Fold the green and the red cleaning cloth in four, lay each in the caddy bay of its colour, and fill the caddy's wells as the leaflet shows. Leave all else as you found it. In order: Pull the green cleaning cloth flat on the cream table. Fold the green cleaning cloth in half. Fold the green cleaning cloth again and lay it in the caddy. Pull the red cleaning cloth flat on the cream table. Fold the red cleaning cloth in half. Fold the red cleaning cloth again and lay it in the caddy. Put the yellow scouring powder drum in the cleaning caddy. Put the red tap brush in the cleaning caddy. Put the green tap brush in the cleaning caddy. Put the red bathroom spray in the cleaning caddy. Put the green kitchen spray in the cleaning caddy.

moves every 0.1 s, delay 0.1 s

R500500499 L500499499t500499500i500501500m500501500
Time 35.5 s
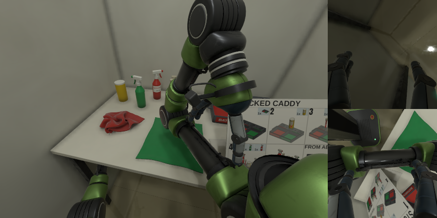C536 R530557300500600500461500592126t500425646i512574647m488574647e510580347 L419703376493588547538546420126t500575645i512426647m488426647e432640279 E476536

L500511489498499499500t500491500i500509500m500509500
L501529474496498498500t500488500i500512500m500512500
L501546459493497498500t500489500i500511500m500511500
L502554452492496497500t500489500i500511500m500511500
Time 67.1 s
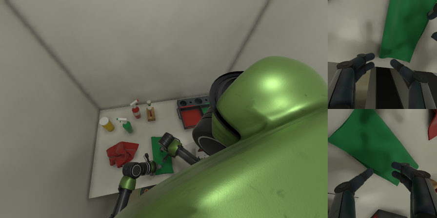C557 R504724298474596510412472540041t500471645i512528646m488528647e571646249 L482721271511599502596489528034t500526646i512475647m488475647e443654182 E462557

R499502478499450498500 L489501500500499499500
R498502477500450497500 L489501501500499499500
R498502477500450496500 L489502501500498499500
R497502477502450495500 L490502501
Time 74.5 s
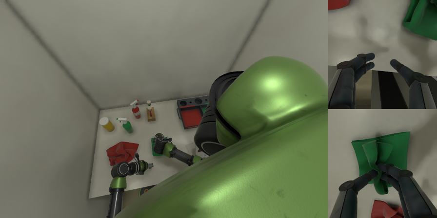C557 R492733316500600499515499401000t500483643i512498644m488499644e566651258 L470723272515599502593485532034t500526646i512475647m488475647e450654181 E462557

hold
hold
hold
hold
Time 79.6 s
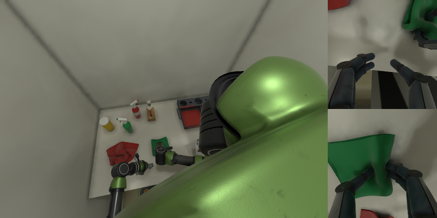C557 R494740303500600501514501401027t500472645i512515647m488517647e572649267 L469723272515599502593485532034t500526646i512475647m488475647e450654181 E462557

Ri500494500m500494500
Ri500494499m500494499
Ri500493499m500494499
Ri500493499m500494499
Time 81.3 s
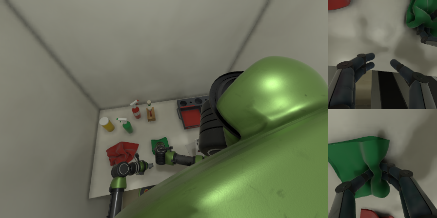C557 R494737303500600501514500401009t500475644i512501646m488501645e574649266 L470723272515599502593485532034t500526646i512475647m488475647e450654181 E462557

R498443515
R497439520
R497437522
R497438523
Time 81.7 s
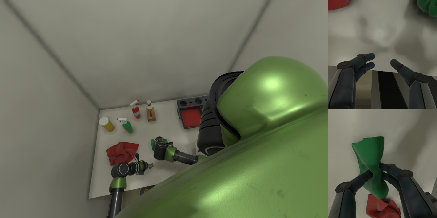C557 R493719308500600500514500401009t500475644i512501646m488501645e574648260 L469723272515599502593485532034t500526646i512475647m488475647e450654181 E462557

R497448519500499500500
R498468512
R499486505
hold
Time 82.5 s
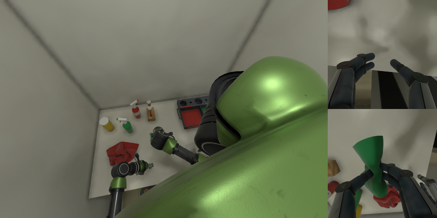C557 R492703314500600500515500401009t500475644i512501646m488501645e571648257 L469723272515599502593485532034t500526646i512475647m488475647e450654181 E462557

R536490535496516496500
R551485549495523494500
R556484552494524494500
R558484552494525494500
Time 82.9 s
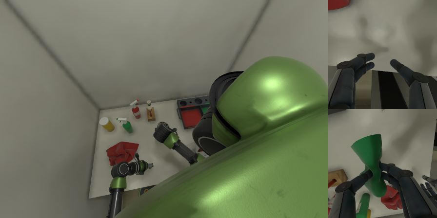C557 R503700325504600495498495400008t500476644i512501646m488501645e559650249 L469723272515599502593485532034t500526646i512475647m488475647e450654181 E462557

R560485552495525495500
R562486550496525496500
R565486548497525496500
R567488544498525497500
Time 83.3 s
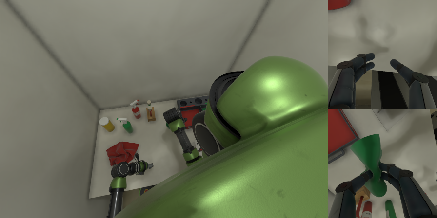C557 R523695341505599487470489405008t500476644i512501646m488501645e542655254 L470723272515599502593485532034t500526646i512475647m488475647e450654181 E462557

R569489541500524497500m500479487
R571491538501524498500
R572493536502524498500
R573495534503523498500
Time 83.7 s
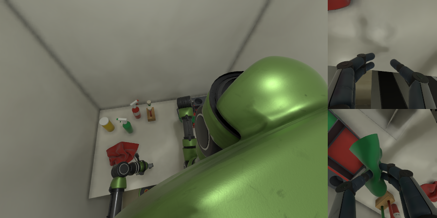C557 R542692353503599485449489415008t500476643i512501646m488501645e536657263 L470723272515599502593485532034t500526646i512475647m488475647e450654181 E462557

R573496533504523498500
R574497532505522498500
R574498531505522499500
R574499530505522499500
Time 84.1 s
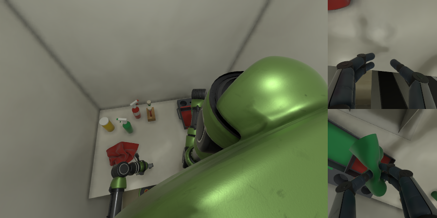C557 R569691366500599488427492433007t500476643i512500646m488501645e537657282 L469723272515599502593485532034t500526646i512475647m488475647e450654181 E462557

R574500530505522498500
R574501531505522498500
R573501531505522498500i500477486
R573502532505521498500
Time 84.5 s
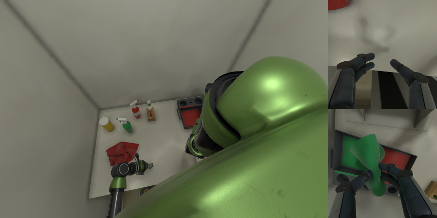C557 R590691375499600492414495449007t500477643i512500645m488501645e543655293 L469723272515599502593485532034t500526646i512475647m488475647e450654181 E462557

R572502532505521498500
R573502532504521497500
R568502530504520498500
R549501521503515498500
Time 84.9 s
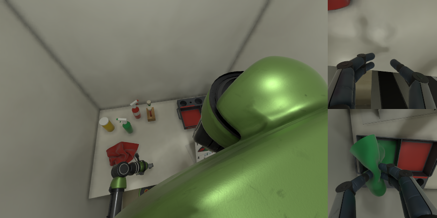C557 R617692387499600498404498474007t500477643i512500645m488501645e558647312 L469723272515599502593485532034t500526646i512475647m488475647e449654181 E462557

R526500511
hold
hold
R499498499
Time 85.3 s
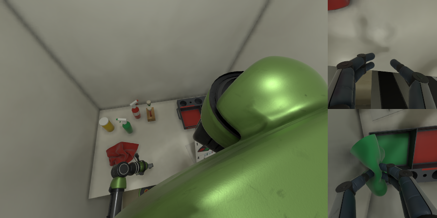C558 R627693391500600500401500483007t500477643i512500645m488501645e562644316 L469723272515599502593485532034t500526646i512475647m488475647e449654180 E462557

hold
hold
hold
hold
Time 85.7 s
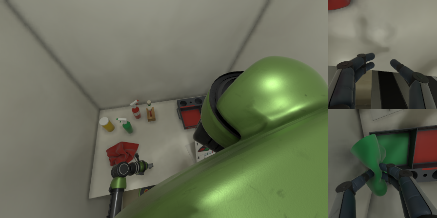C557 R627693391500600500401500483007t500477643i512500645m488501645e562644316 L469723272515599502593485532034t500526646i512475647m488475647e450654181 E462557

hold
hold
R499498498500501500500
hold
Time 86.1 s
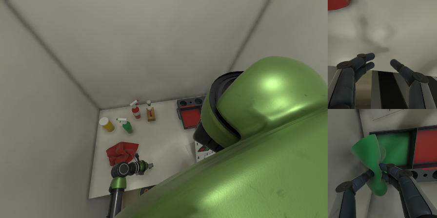C558 R627693391500600500401500483007t500477643i512500645m488501645e562644316 L469723272515599502593485532034t500526646i512475647m488475647e449654181 E462557

R500499499
hold
hold
hold
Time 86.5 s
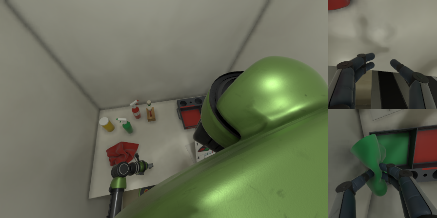C558 R627693391500600500401500483007t500477643i512500645m488501645e562644316 L469723272515599502593485532034t500526646i512475647m488475647e449654181 E462557

hold
hold
hold
hold
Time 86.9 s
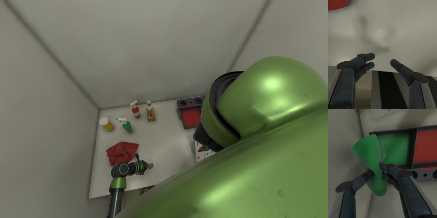C558 R627693391500600500401500483007t500477643i512500645m488501645e562644316 L469723272515599502593485532034t500526646i512475647m488475647e449654181 E462557

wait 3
R500501499
R504514500
R508529501
R508541501
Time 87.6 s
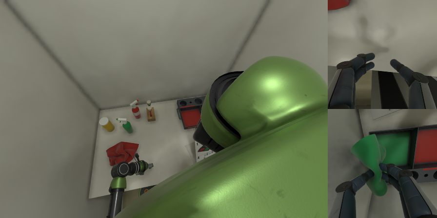C557 R627695391500600500401500483007t500477643i512500645m488501645e562643316 L469723272515599502593485532034t500526646i512475647m488475647e450654181 E462557

R505544501
R496543499500501501500
R486540497500501502500
R475538495500501504500
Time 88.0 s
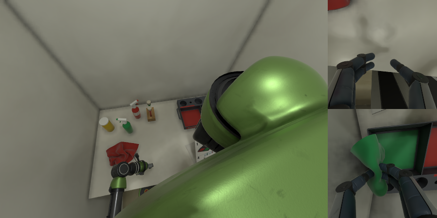C558 R628710392499600499401499484007t500477643i512500645m488501645e564642318 L469723272515599502593485532034t500526646i512475647m488475647e449654181 E462557

R468536493500501505500
R464535492500501505500m500478487
R462535492500501505500
R462534492500500505500
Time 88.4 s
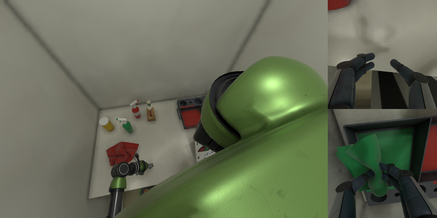C557 R617724390493600499402493484007t500477643i512500646m488501645e560644316 L469723272515599502593485532034t500526646i512475647m488475647e450654181 E462557

R464533492499500505500
R468529493499500505500
R473524494499501504500
R482516496500501503500
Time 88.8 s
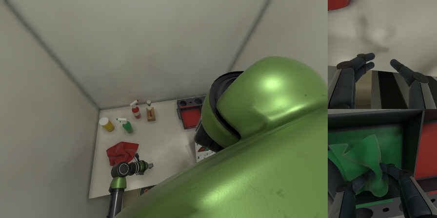C558 R606734388488599498402488484007t500477643i512500646m488501645e557646315 L469723272515599502593485532034t500526646i512475647m488475647e450654181 E462557

hold
hold
hold
hold
hold
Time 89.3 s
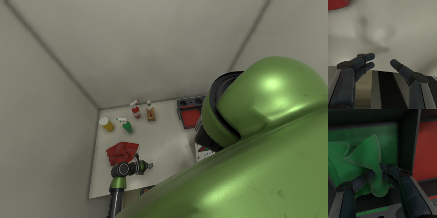C558 R603736388487599498402486484007t500477643i512500646m488501645e556646315 L469723272515599502593485532034t500526646i512475647m488475647e449654181 E462557

hold
R500498498
hold
hold
R499498498
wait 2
R500499499
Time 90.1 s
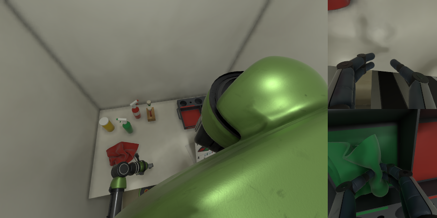C558 R603736388486599498402486484007t500477643i512500646m488501645e556646315 L469723272515599502593485532034t500526646i512475647m488475647e449654181 E462557

R501499499500500500500t500527488i500478486m500479487 Lt500503500i500497500m500497500
R503499499t500518493i500492493m500492494
R504499499t500501500i500516500m500516500
R505499500500500500500t500490502i500530501m500524501
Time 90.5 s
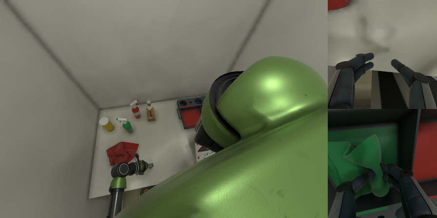C558 R604736388487599498402486484011t500478643i512506646m488506646e556646315 L469723272515599502593485532039t500529646i512472647m488472647e450654181 E462557

R506499500t500487503i500529501m500529501
R507499500t500487502i500522500m500524500
R507499500t500492501i500509499m500511500
R506499500t500494501i500501500m500502500
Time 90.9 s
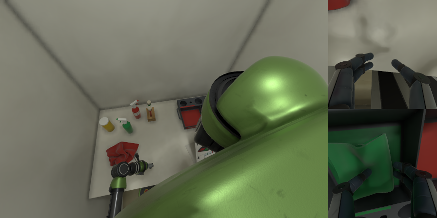C557 R606736388486599498402486484053t500465645i512534647m488535646e558645317 L469723272515599502593485532040t500529646i512472647m488472647e450654181 E462557

R506499500
R506499500t500498500
R506500500m500499500
R507500500t500500499
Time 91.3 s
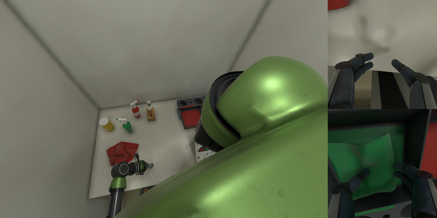C557 R608736388486599498402486484053t500463646i512533647m488534647e559644318 L469723272515599502593485532040t500529646i512472647m488472647e450654181 E462557

R506495500
R505479499t500500501
R502461499t500502500i500497500m500498500
R497450498500502501500t500507499i500495499m500495499 L498499499500501501500
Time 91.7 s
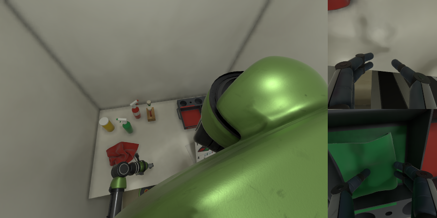C558 R610731388487599498402487484052t500464646i512532647m488533647e559644316 L469723272515599502593485532040t500529646i512472647m488472647e449654180 E462557

R489450495500506502500t500502500i500501500m500500501 L495499500500505502500
R474462490501515505500t500499500m500501500 L487499504499514506500
R457476484502525508500i500503500m500502500 L479500508499523510500
R441490478503535510500 L472499512499531514500
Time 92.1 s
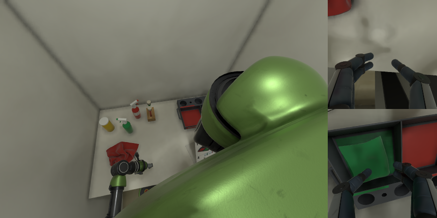C557 R605718387484599500402484493049t500467645i512532647m488532647e556647312 L467723273511599500596489524040t500529646i512472647m488472647e450654183 E462557

R431498474504541511500 L468499513500536516500
R426502472505544511500 L466498514502539517500
R424503470506545510500 L465498513503540517500
R424503470506546508500 L465499512505540515500
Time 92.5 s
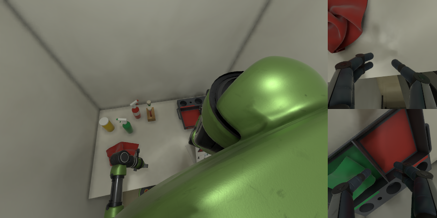C558 R580717379476595518414471541050t500466645i512533646m488533646e544655296 L455723278491600502597509478040t500529646i512472647m488472647e449657195 E462557

R424504469506546507500 L465499512506539514500
R423504469506545505500 L465499512507539512500
R423504469505545504500 L465499512508538511500
R423504468504545503500 L465499512508538509500
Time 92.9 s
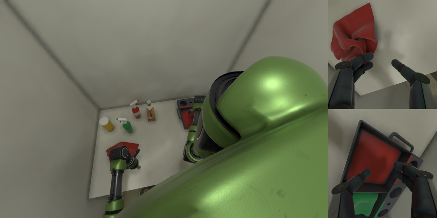C557 R558718371483593534441463572050t500466645i512533646m488533646e537657283 L444723283481597514580523444040t500529646i512472647m488472647e449657199 E462557

R424504468503545502500 L466499511508538507500
R425504467501544502500 L466499511507538505500
R426504466500544501500 L466499511505538504500
R426504466498544502500 L465499512503537503500
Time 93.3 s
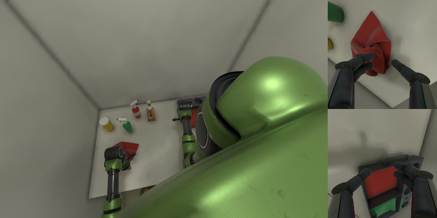C557 R531719361504591541490459591050t500466645i512533646m488533646e536657268 L432723288486594532542535417040t500529646i512472647m488472647e450657200 E462557

R426504465496544502500 L465499513501537502500
R427504464495543504500 L465499513499536500500
R427504464494543505500 L466500513497536500500
R428504463493543506500 L466499513495536500500
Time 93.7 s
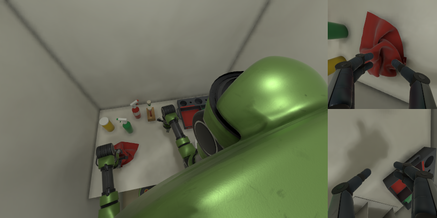C557 R507721350521592532535462586050t500466645i512533646m488533646e538657269 L420723292500594535505535407040t500529646i512472647m488472647e448657208 E462557

R428503463493543508500 L467499514493536502500
R429503461493543509500 L467499514491535503500
R430502461493543511500 L468500514490534504500
R430502460494543512500 L469500514490534505500
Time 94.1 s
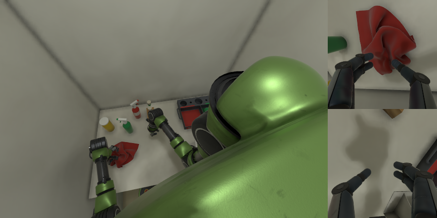C557 R484722338525596514574472561050t500466645i512533646m488533646e537657273 L409723297510596525466527410040t500529646i512472647m488472647e443657220 E462557

R431502459495543514500 L469500513489534507500
R432503459497543515500 L469500513489534508500
R432502458498543516500 L470500513490534510500
R433502458500542516500 L470500514491534511500
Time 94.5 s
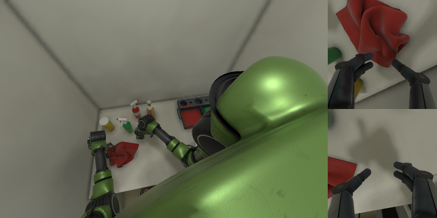C558 R461723325514599501597486519050t500466645i512533646m488533646e538657273 L399723301509599509432513428040t500529646i512472647m488472647e439654230 E462557

R437502460501539515500 L473500513492531511500
R456501471501527511500 L481499509494522508500
R475501483501515507500
hold
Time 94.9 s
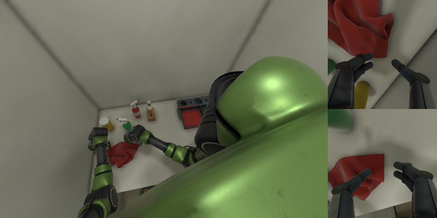C557 R445723315501600500599498484050t500466645i512533646m488533646e538657274 L391723305501600499414501449040t500529646i512472647m488472647e438653235 E462557

L500500499
hold
Ri500499500
R501511500t500505500i500495500m500495500 L501510500501496501500
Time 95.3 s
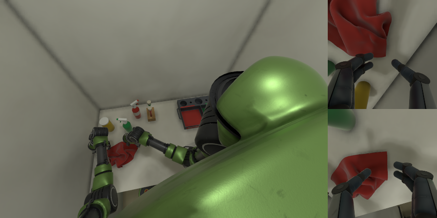C557 R444723314500600500598500483050t500466645i512533646m488533646e538657274 L391723305500600499413500450040t500529646i512472647m488472647e438653235 E462557

R500528501500502501500 L502527501501489501500
R500541501t500501500i500499500m500499500 L502541502501486501500
R500546501500503501500t500508498i500493499m500494499 L502545502501488500500
R500539501t500501500i500499500m500499500 L501538501501492500500
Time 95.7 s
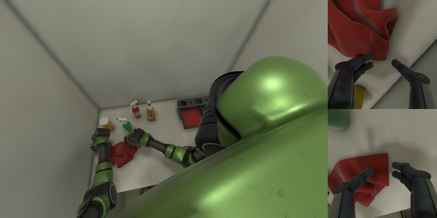C557 R444734315500600500598500481041t500470645i512529646m488529646e536657275 L392734305500600500420500440040t500529646i512472647m488472647e436651240 E462557

R500529500t500508499i500494499m500494499 L501528499
R501516499t500498501i500502501m500501501 L501516498
R501508498 L501507498
R501502499 L501504498
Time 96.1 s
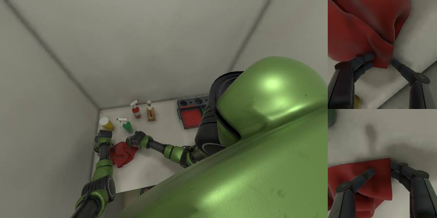C558 R444742315499600500598501480035t500474645i512526646m488526646e535658275 L392741306500600501422501437040t500529646i512473646m488472647e434649243 E462557

Rt500497501i500501500
Rt500497501 Li500498501
Rt500497501
Rt500503501i500494500m500494500 Lt500494500i500503501m500505500
Rt500504501
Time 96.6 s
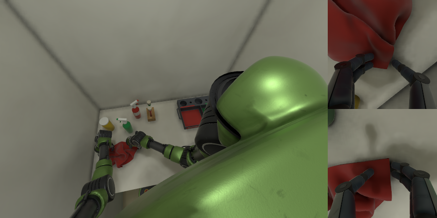C557 R443742315499600500598501480037t500473645i512527647m488526647e534658276 L391741306500600501423501437038t500528646i512474646m488473646e434649244 E462557

Rt500505500m500494500 Lt500494500i500503501
Rt500506500i500494500m500494500 Lt500494500i500503501m500505500
Rt500506500i500494500m500494500 Lt500494500i500503501
Rt500505500i500494500m500494500 Lt500494500i500503501m500505500
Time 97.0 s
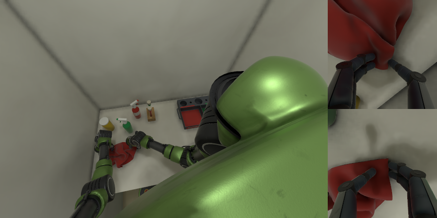C557 R443741315498600500598502480024t500479646i512519647m488519647e534658276 L391741306500600501423501437026t500520646i512476646m488479646e434649244 E462557

Rt500505500i500494500m500494500 Lt500494500i500503501m500505500
Rt500505500i500494500m500494500 Lt500494500i500503501m500505500
Rt500505500i500494500m500494500 Lt500494500i500504501m500505500
Rt500505500i500494500m500494500 Lt500494500i500499501m500505500
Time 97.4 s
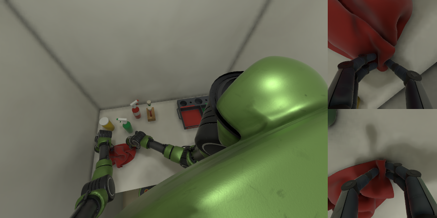C557 R443741315498600500598501480011t500484646i512513647m488512647e534658276 L391741306500600501423501437014t500513646i512479646m488484647e434649244 E462557

Rt500505500i500494500m500494500 Lt500494500m500505500
Rt500505500i500494499m500494499 Lt500494500m500505500
Rt500501500i500493499m500493499 Lt500494500m500505500
Ri500493499m500493499 Lt500494500m500506500
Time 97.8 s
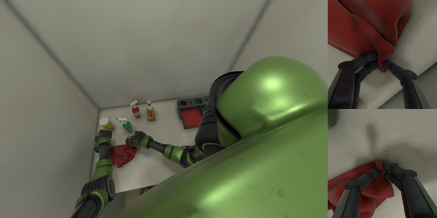C557 R443741315498600500598502480004t500487646i512508647m488507647e534658276 L391741306500600501423501437007t500507646i512479646m488487647e434649244 E462557

Rm500493499 Lm500507499
Rt500503499i500498499m500497498 Lt500490495i500505499m500509497
Rt500516493i500488494m500488493 Lt500478487i500516496m500519492
Rt500527485i500479488m500479487 Lt500469478i500524491m500527486
